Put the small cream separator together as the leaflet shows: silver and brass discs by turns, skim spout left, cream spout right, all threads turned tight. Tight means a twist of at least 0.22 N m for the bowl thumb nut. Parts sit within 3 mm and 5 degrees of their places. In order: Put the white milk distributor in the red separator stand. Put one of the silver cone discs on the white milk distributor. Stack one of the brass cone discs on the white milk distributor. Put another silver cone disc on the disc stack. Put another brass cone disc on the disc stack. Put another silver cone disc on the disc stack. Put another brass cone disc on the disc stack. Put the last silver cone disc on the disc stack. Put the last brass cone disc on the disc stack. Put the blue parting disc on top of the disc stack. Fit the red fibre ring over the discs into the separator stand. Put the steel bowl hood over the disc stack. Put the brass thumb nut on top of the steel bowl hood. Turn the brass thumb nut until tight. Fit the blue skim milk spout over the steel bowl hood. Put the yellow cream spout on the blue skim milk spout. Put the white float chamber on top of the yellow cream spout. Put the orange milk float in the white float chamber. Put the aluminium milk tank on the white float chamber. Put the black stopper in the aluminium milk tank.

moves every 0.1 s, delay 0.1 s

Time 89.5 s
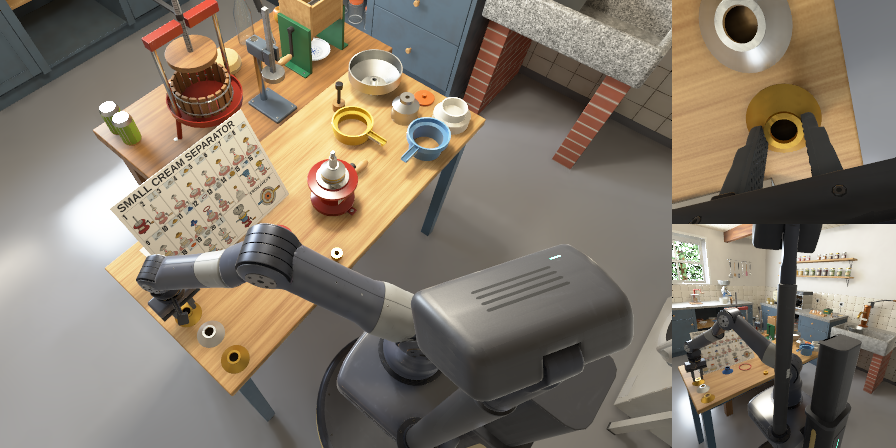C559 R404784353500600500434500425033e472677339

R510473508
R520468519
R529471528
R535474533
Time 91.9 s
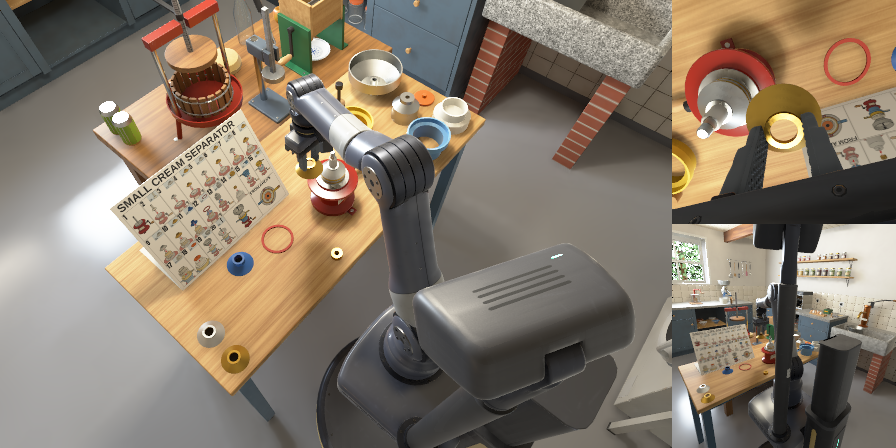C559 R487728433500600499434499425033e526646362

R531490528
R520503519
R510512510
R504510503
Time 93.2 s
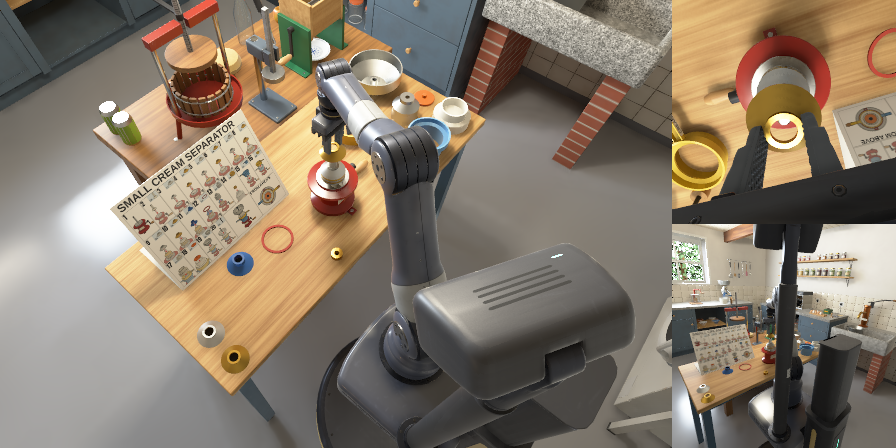C559 R500730446500600500434500425033e529649370

R501525499
R501517499
R501514499
R500517500
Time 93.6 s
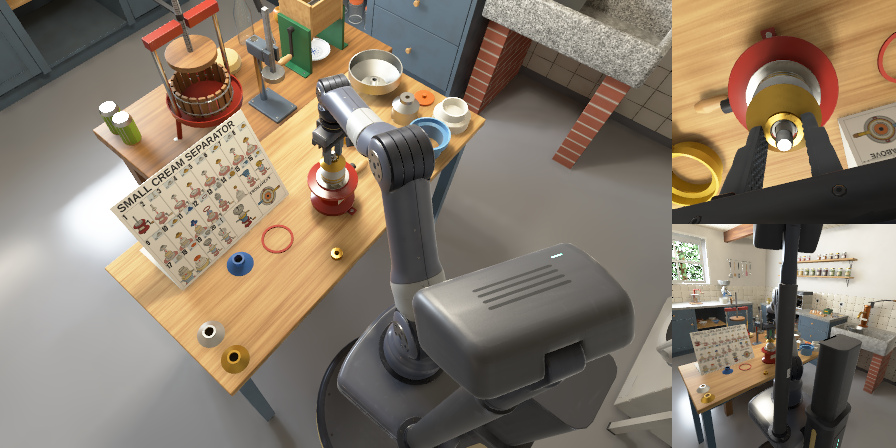C559 R500741446500600500434500425033e528651373

R500517500
R501511499
R501505499
hold
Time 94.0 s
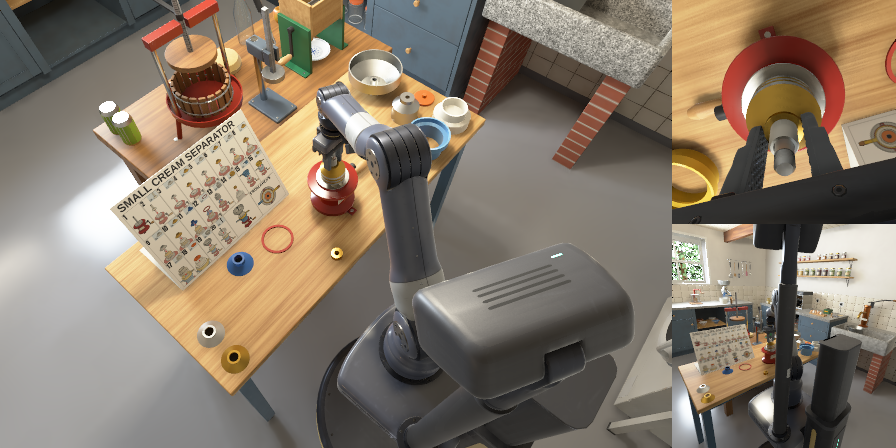C559 R500747446500600500434500425033e528653375

R500500499500500500513
hold
hold
R501499500
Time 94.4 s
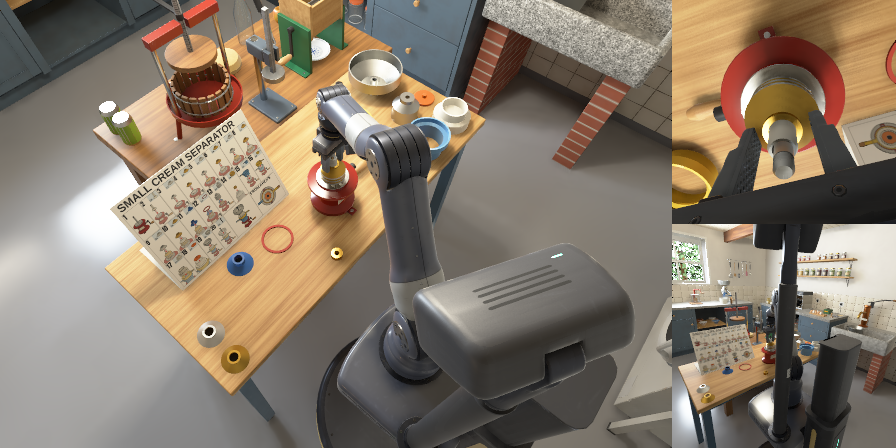C559 R500748446500600500434500425046e527653375

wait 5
R500500499
hold
hold
R500499499
hold
R500497499
R500484499
R500470499
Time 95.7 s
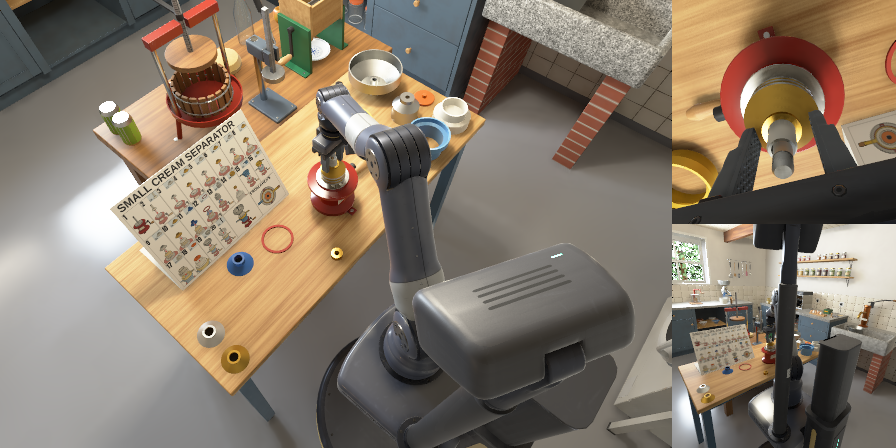C559 R500748446500600500434500425046e527653375

R498463496
R494464490500500500508
R486476479
R478492468
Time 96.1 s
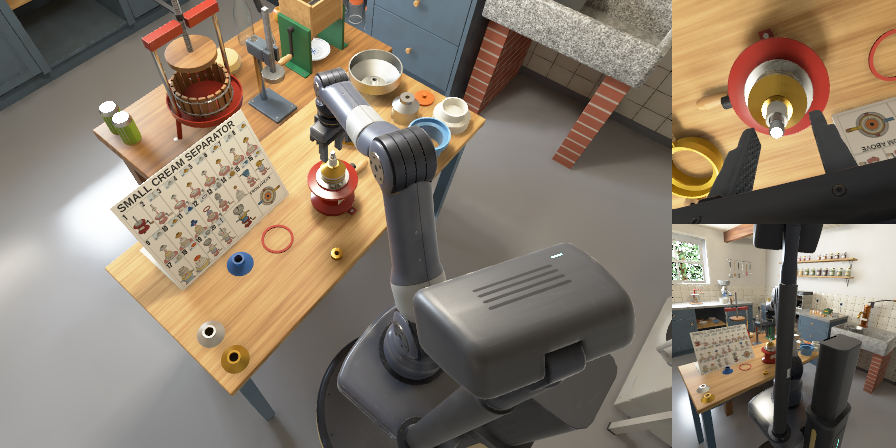C559 R498733444500600500434500425051e529649369

R473504462
R471511459
R471514458
R470514458
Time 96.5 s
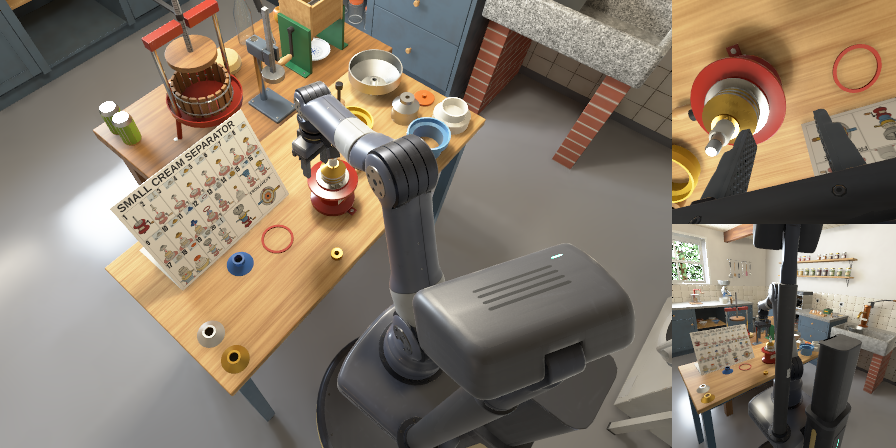C559 R487734428500600500434500425054e526645360

R470514458
R471514458
R471513459
R471514459
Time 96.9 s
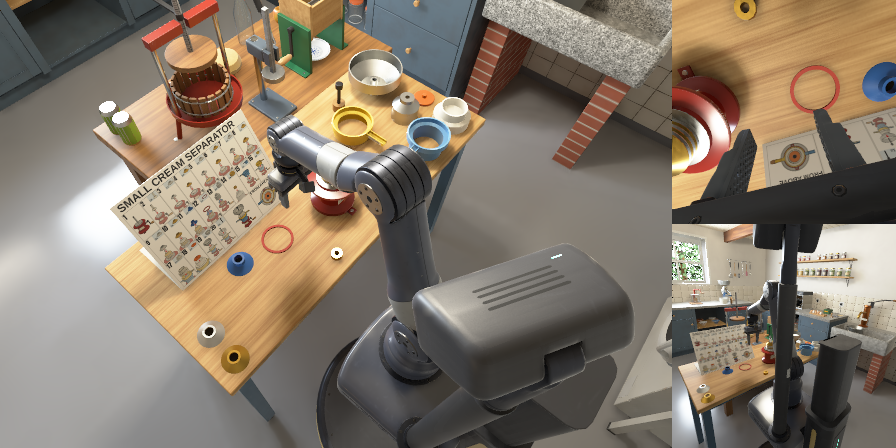C559 R476740412500600500434500425054e522643353

R471515458
R471515458
R471514459
R471513460
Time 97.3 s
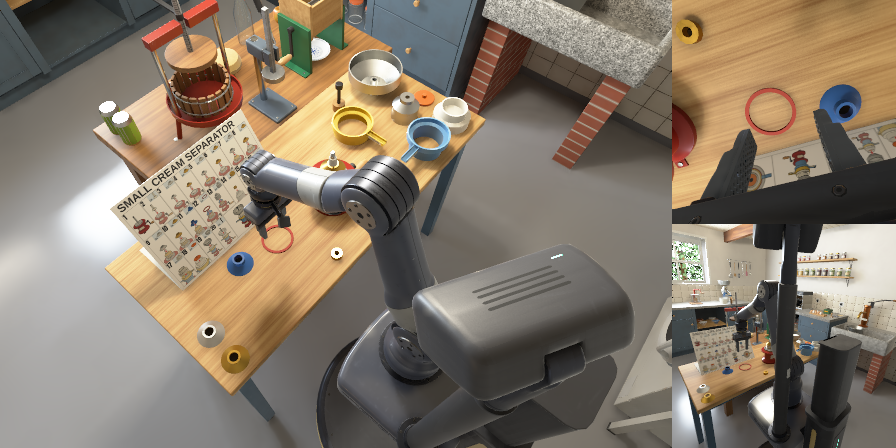C559 R462746394500600501434501425054e516643348

R470514458
R471514458
R472514459
R471514459
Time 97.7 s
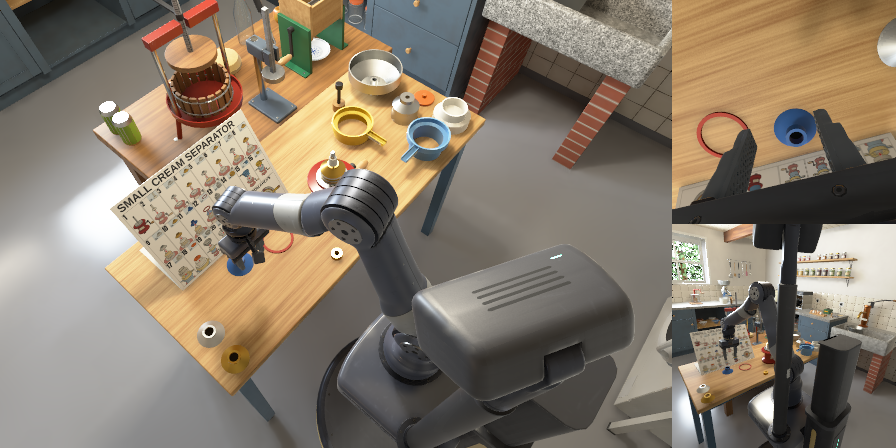C559 R448753374500600501434501425054e508645343

R470514459
R471514459499500500500
R471514459
R472516460
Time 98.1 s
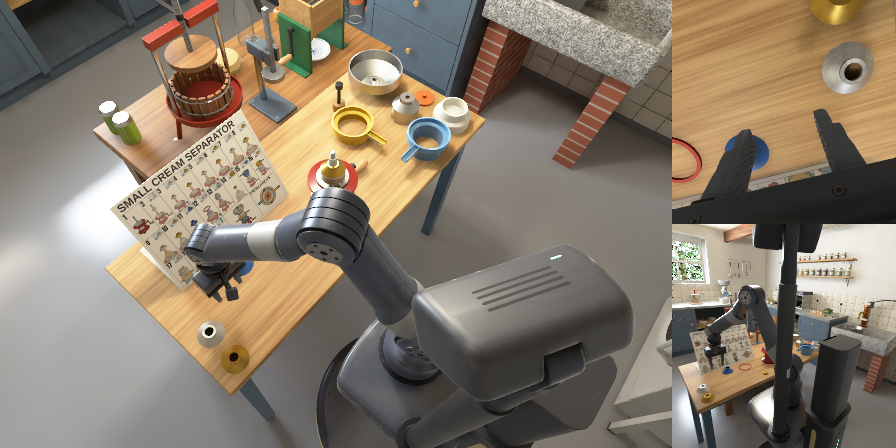C559 R434760356500600501434501425054e498650337

R475522463
R479528470
R487530482
R495527492
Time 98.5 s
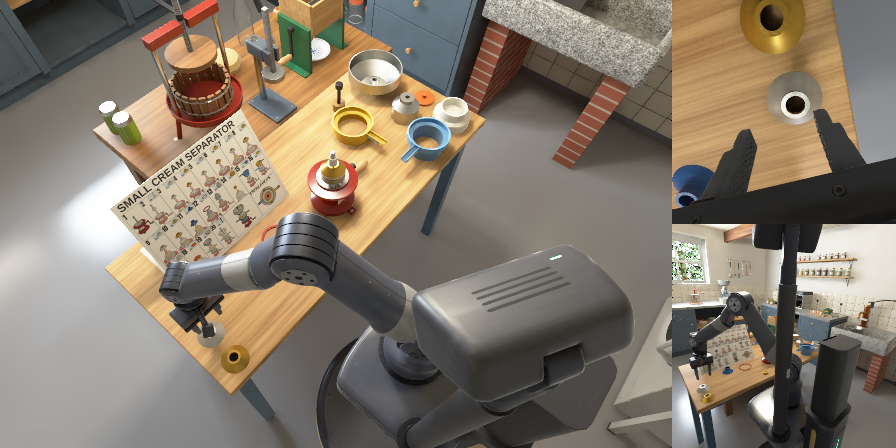C559 R423770340501600500434501425054e487657331

R500515498
R501504500
hold
hold
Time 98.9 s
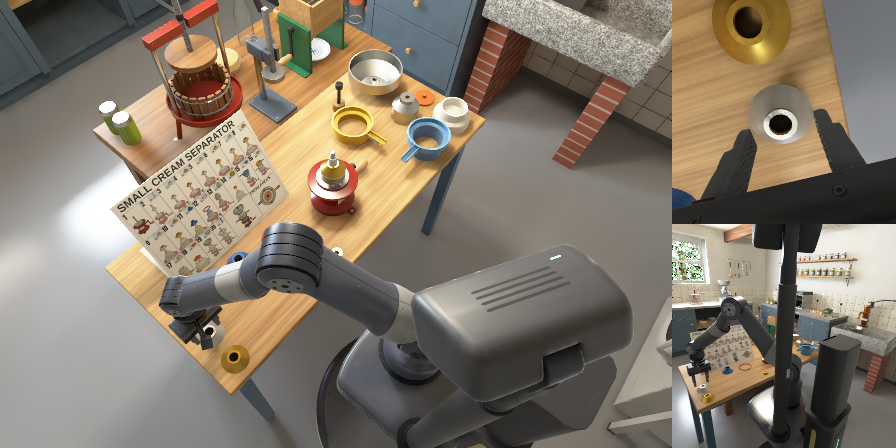C559 R421777337500600500434500425054e483661331

hold
hold
R502499501
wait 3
R500508504
R499517507
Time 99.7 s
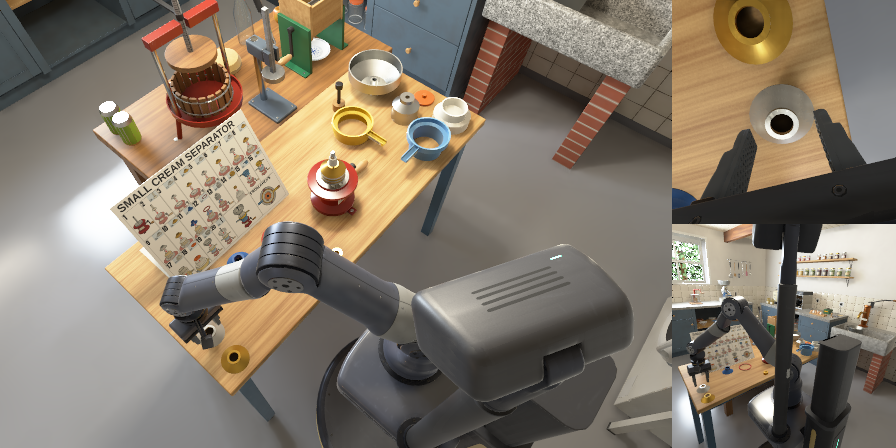C559 R422777338500600500434500425054e483661331

R500516506
R501510502
R501504500
R501501500
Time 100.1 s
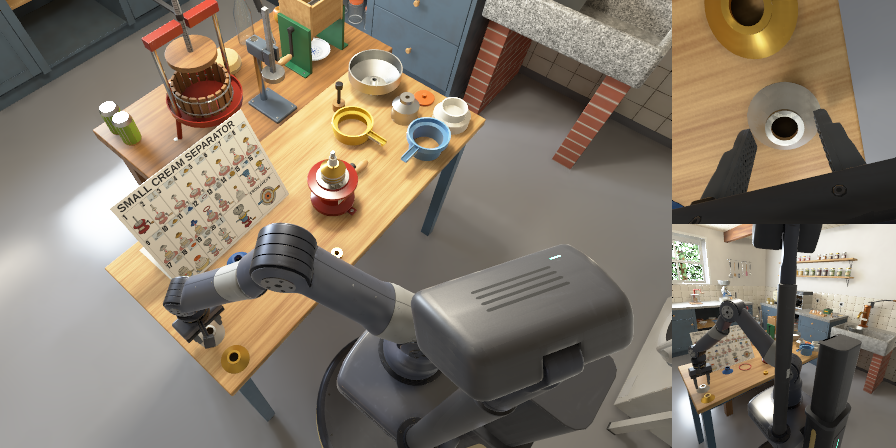C559 R421784340500600500434500425054e480665332

hold
R501499500500500500467
R501500500
hold
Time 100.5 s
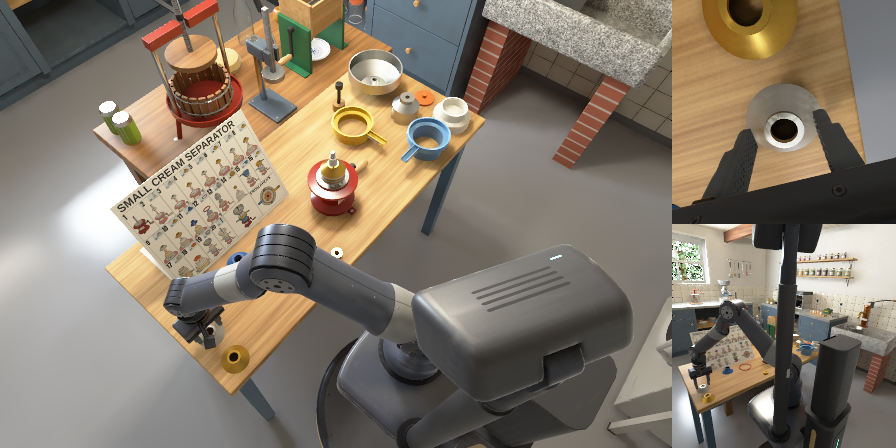C559 R421784340500600500434500425053e479665332

hold
hold
hold
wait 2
R504486504
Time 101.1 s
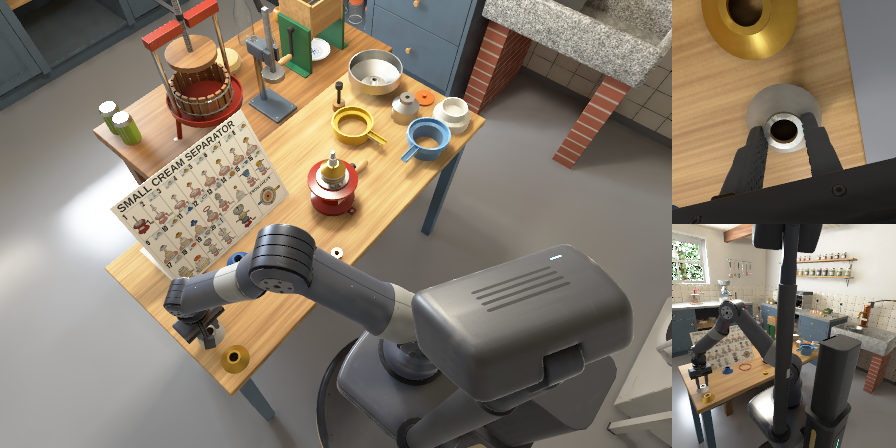C559 R421784339500600500434500425033e479665332

R508473510
R517469522
R525471532
R529474538
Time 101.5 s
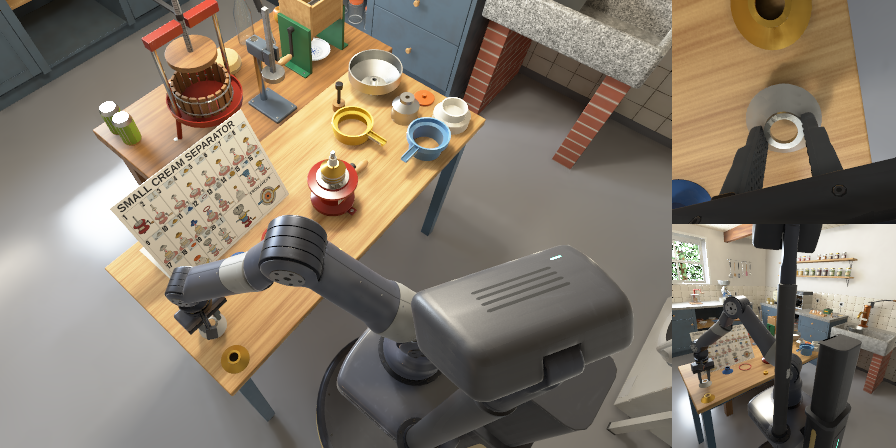C559 R423777343500600500434500425033e485659334

R530477539
R530478540
R530478540
R530478540
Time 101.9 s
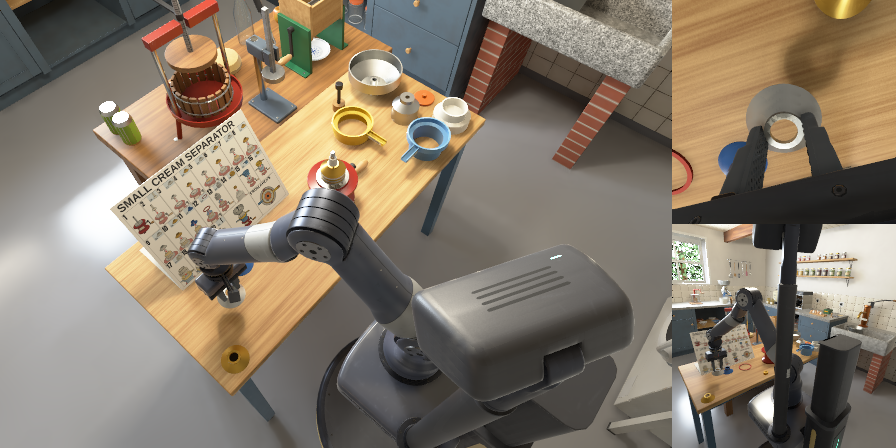C559 R437765361500600500434500425033e497651341

R530479539
R531478540
R530478540
R530479540
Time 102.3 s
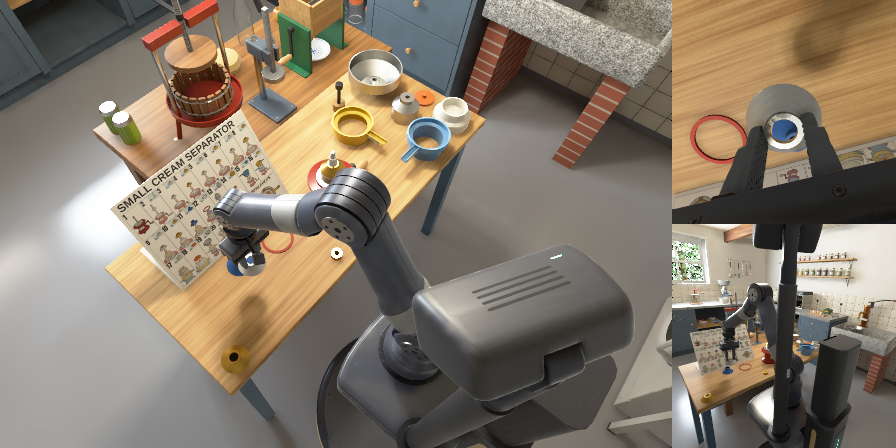C559 R449757377500600499434500425033e508646346

R530479540
R529479539501500500500
R530478539
R530478540
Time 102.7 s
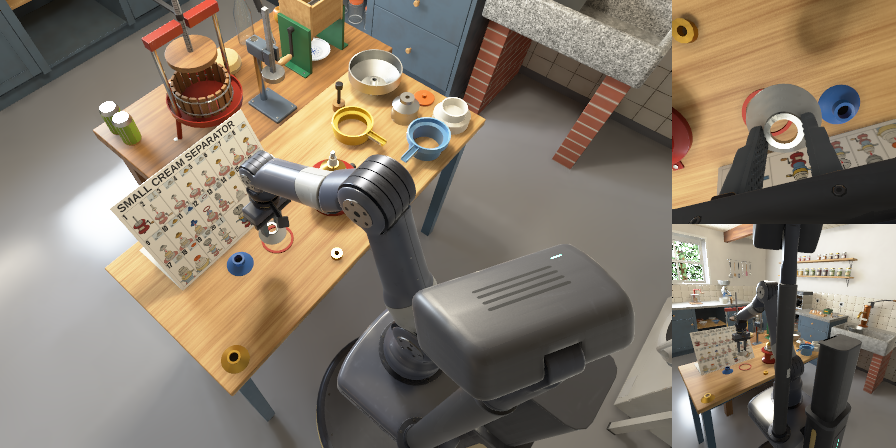C559 R463746396500600500434500425033e517643350

R530478540
R530479539
R529479539
R530479540
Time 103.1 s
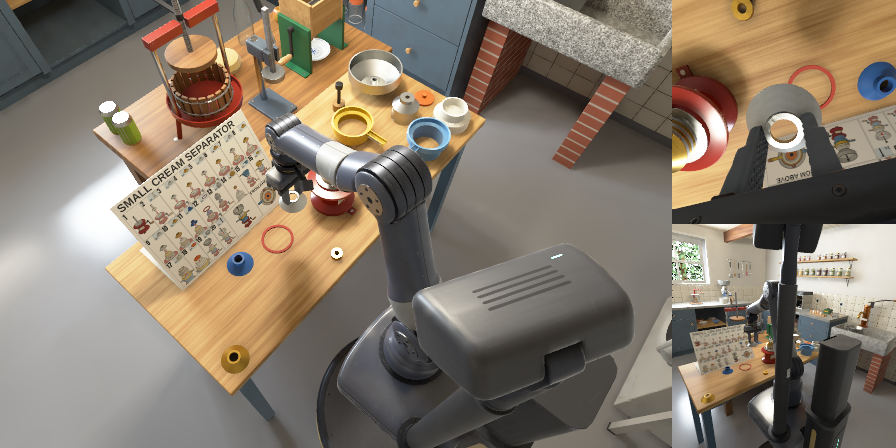C559 R476737414500600500434500425033e523643354

R530479540
R530479539
R529480538
R529484537
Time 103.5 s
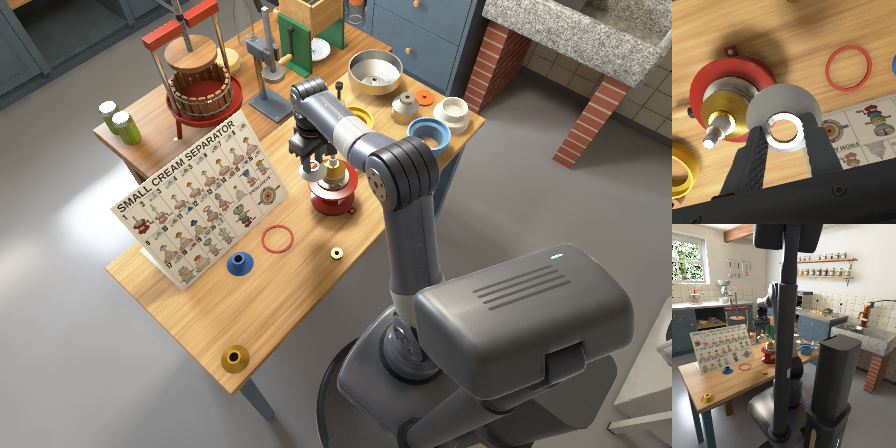C559 R489728431500600499434500425033e527645361

R526490534
R517503522
R509512511
R503510503
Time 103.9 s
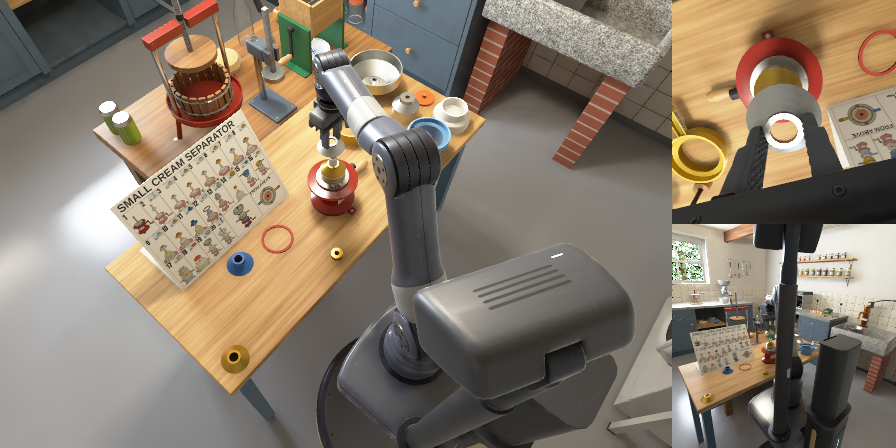C559 R499724445500600499434499425033e530648369

hold
R500500499
hold
hold
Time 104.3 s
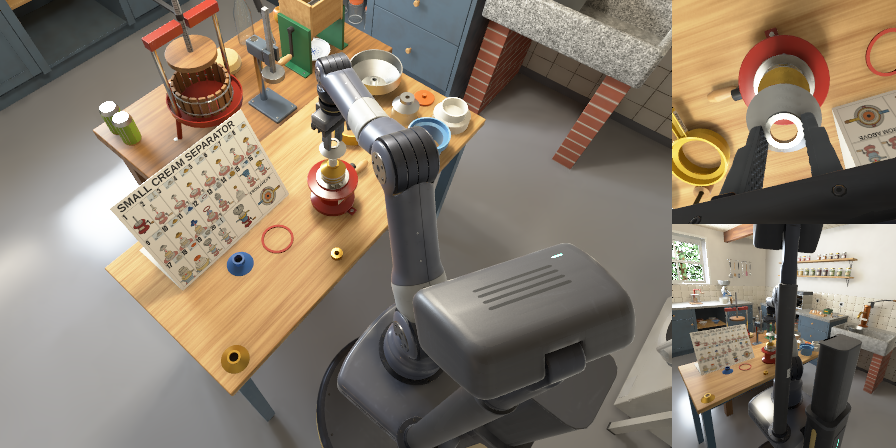C559 R500727446500600500434500425033e529649370

hold
R500499499
R500499498
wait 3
R501514499
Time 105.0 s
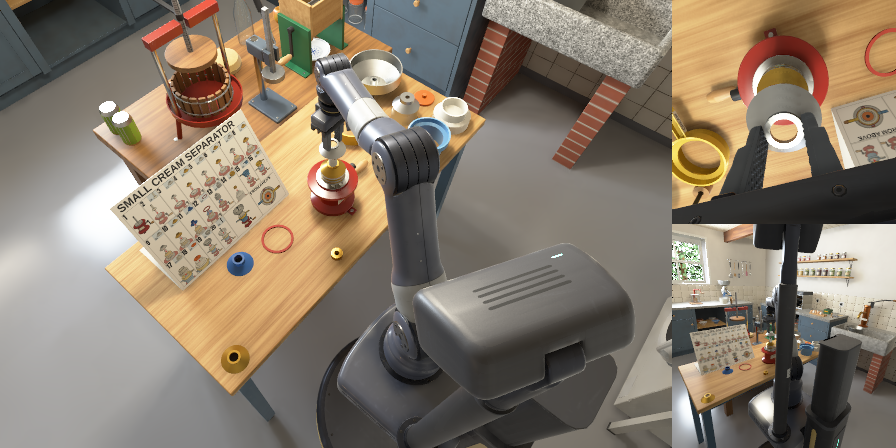C559 R500727446500600500434500425033e529649369

R501528499
R501530500
R501526500
R501522499
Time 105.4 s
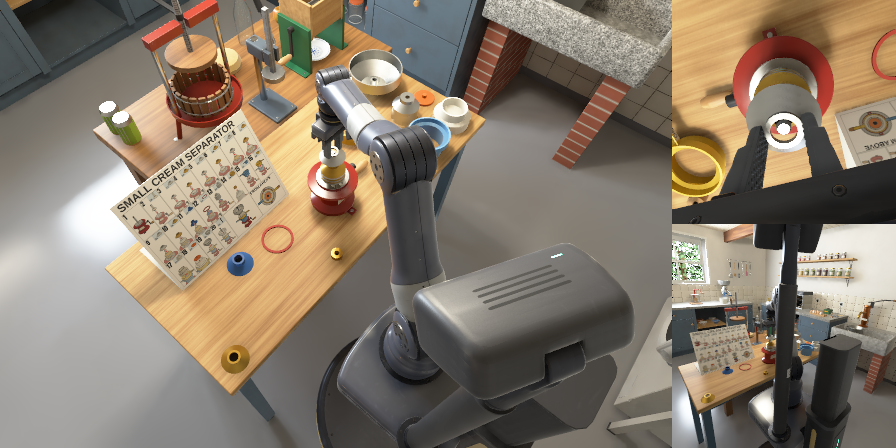C559 R500736446500600500434500425033e529650372

R500519499
R500514499
R501510499
R501505499
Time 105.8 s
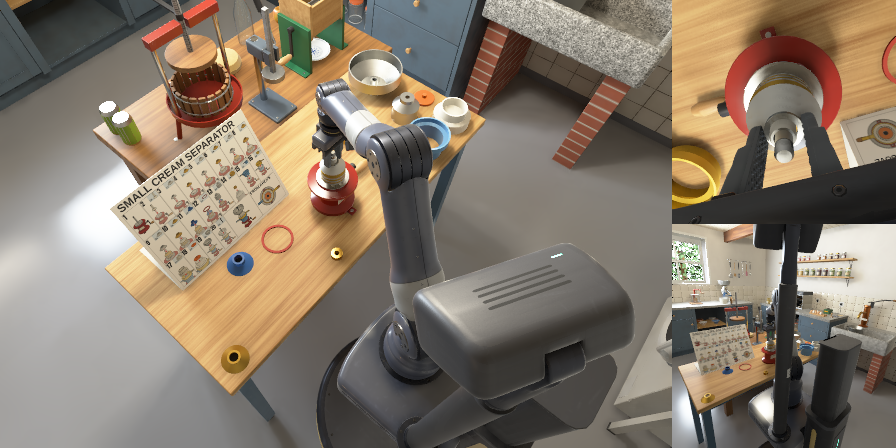C559 R500745446500600500434500425033e528652374

R500501500500500500513
hold
hold
R501499499
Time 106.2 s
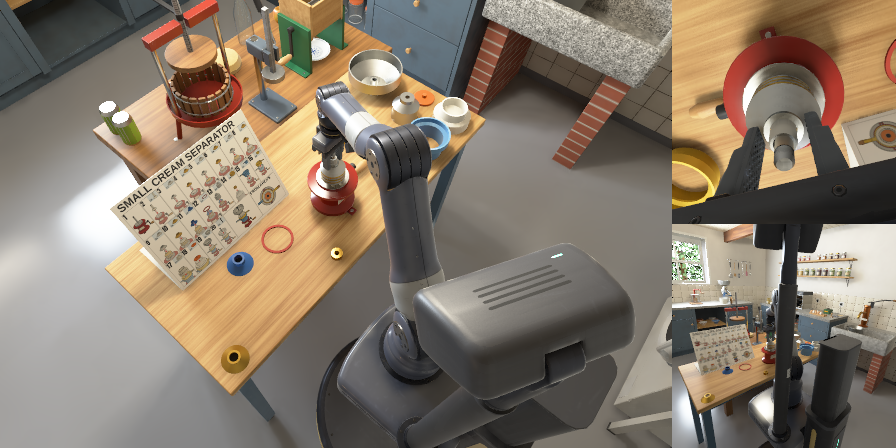C559 R500746446500600500434500425043e527653375

hold
hold
hold
R500484500
R500468499
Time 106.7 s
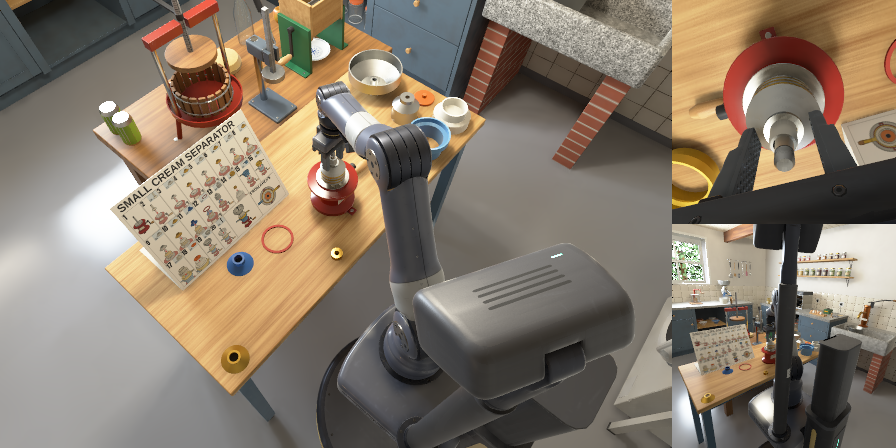C559 R500746446500600500434500425046e528653375

R498461494
R495464488500500500508
R489478476
R483494464
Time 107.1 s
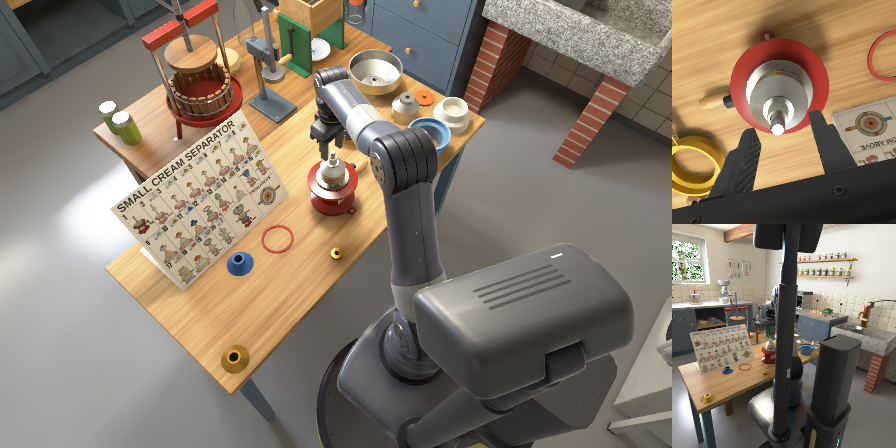C559 R499732443500600500434500425048e529648369

R479506456
R478513454
R478516453
R477516453
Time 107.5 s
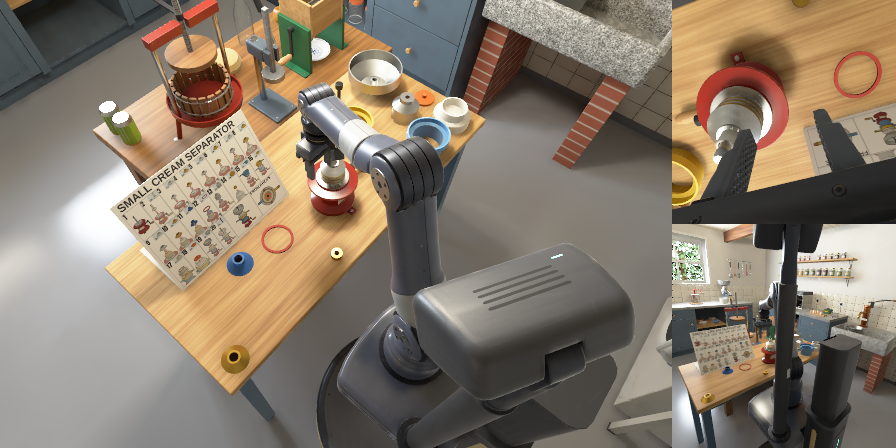C559 R490733426500600500434500425054e528643358

R477516453
R478515454
R478515453
R478516453
